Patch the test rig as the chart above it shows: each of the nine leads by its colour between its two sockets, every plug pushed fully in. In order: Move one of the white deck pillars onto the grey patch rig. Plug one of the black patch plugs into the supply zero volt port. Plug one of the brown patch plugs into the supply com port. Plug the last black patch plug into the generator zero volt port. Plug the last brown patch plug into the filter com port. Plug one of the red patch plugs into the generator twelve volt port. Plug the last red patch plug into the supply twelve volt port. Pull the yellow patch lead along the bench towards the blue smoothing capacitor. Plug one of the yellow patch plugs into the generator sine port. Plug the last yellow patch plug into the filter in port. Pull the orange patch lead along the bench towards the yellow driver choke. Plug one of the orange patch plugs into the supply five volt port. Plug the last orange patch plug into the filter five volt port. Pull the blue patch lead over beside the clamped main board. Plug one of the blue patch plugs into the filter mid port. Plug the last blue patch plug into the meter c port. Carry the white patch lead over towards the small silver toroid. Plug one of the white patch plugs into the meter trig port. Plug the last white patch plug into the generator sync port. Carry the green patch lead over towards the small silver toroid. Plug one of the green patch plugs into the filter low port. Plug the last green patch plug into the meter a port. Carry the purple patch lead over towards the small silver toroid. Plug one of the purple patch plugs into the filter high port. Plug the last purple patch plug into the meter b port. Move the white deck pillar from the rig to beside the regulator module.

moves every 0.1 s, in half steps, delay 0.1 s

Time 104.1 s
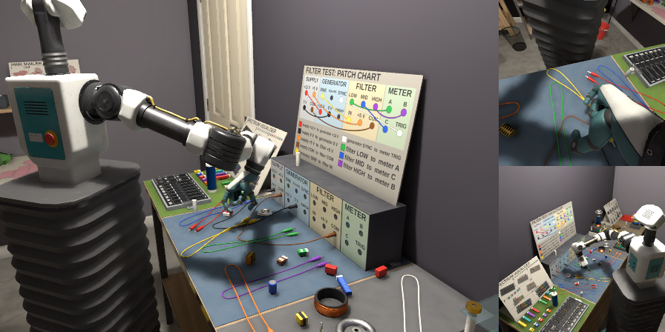C517 R485635542509590456407523528038t516511613i515583614m506543574r490540566l479539559e478564489

R471490494509462523500
R479492495506472518500
R488494497503486510500
R494496499501496504500
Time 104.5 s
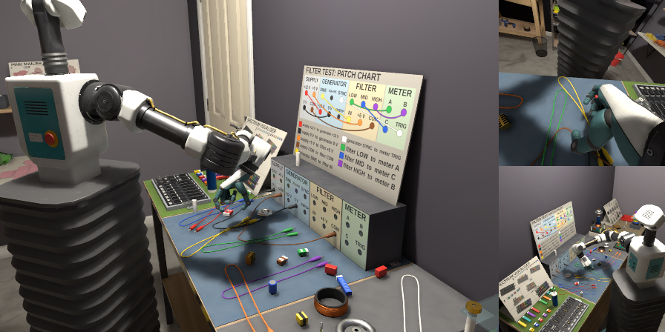C517 R479633541505594465400506501038t516511613i515583614m506543574r490540566l479539559e477568489

hold
hold
B502503497
B509511490
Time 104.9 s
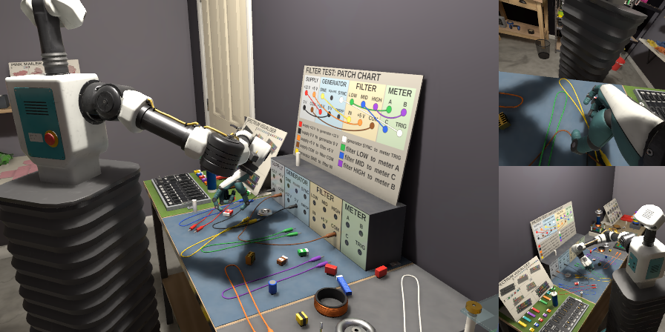C517 R479633541503594466400503500038t516511613i515583614m506543574r490540566l479539559e477568489

B519523479
B529533469
B536541462
B538544460
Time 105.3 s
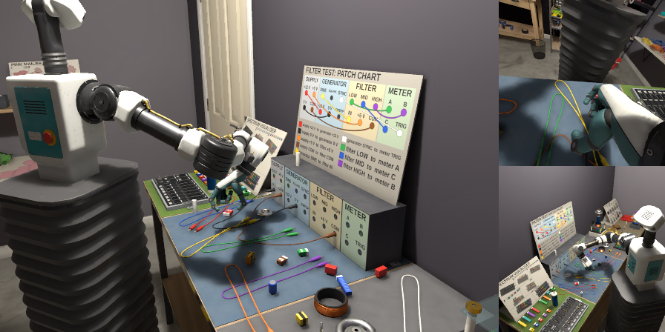C517 R474633543501594466400503505038t516511613i515583614m506543574r490540566l479539559e469569493

B537543460
B533538464
B526530472
B516519482
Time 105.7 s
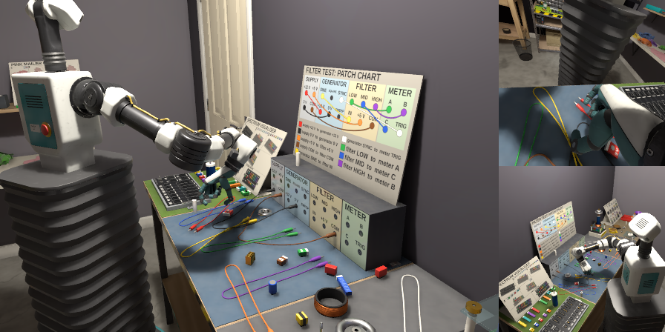C517 R464633553498594465401504516038t516511613i515583614m506543574r490540566l479539559e454568502

hold
hold
hold
hold
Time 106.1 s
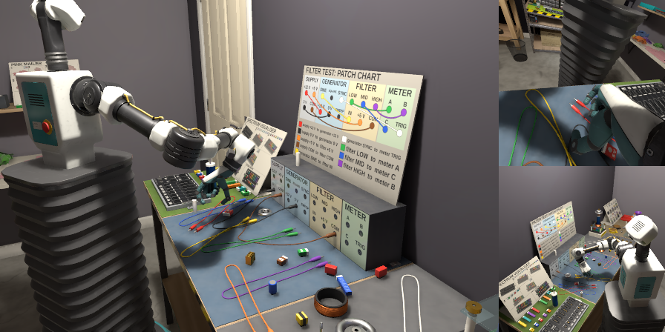C517 R462633555496594465402504520038t516511613i515583614m506543574r490540566l479539559e450567504

hold
hold
hold
hold
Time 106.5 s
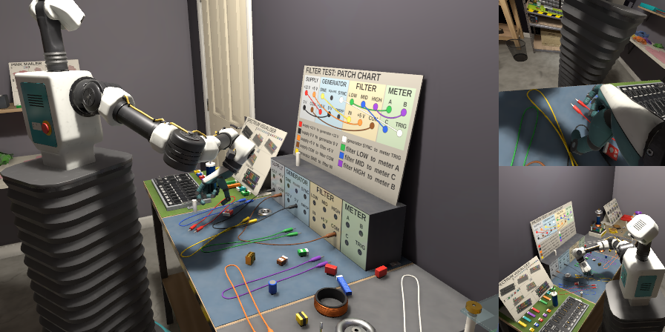C517 R462633554497594465402504520038t516511613i515583614m506543574r490540566l479539559e450568504

hold
R495504504501508502500
R492514509503518500500
R491528514503528500500
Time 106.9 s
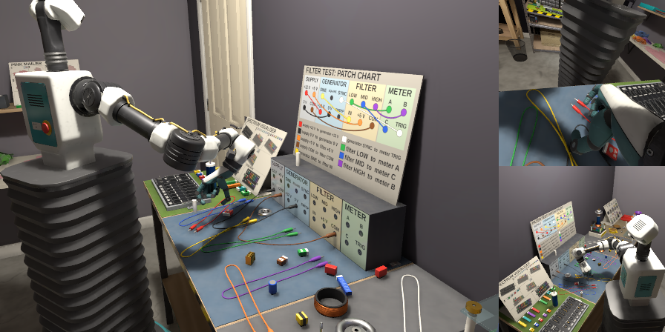C517 R462633554496594466402503521038t516511613i515583614m506543574r490540566l479539559e450568504

R490536517506536501500
R489534518507540502500
R489528516506536501500
R492528513503526500500
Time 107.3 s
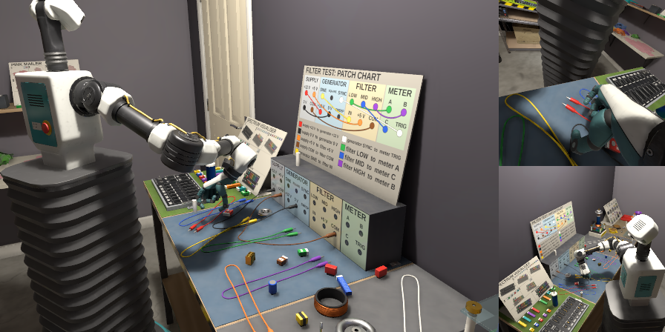C517 R460640557487595470410501543038t516511613i515583614m506543574r490540566l479539559e449568503

R493534510503516500500
R495524506
hold
hold
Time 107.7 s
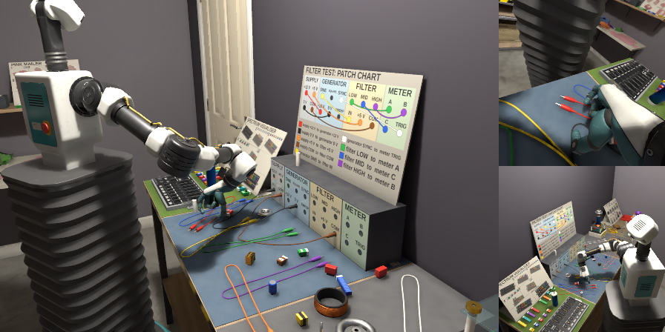C517 R458646559483595474416500554038t516511613i515583614m506543574r490540566l479539559e446572502

hold
R494506492
R487516482
R481528471
R477534469
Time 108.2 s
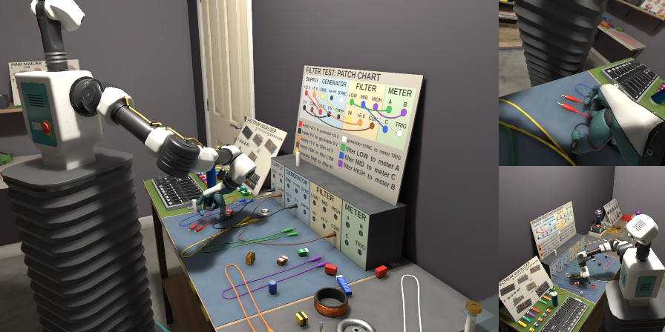C517 R457648558483595474416500554038t516511613i515583614m506543574r490540566l479539559e446571501

R481534474
R486532485
R494524495
R497520500
